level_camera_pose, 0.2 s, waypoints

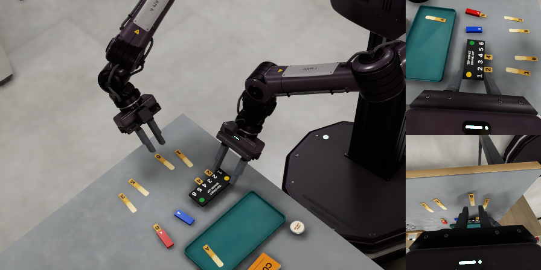R -206 1385 1051, 42 82 -40, 70 -1 71, 24. L -29 1410 971, -43 79 -43, -71 0 71, 49. Camera 1437, -5 79 61, 100 6 0
R449846513542582460570499571024 L493852493457579457429500571049

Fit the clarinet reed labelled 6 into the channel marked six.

R447849514541582460570499572024 L493852493457579456429500571038
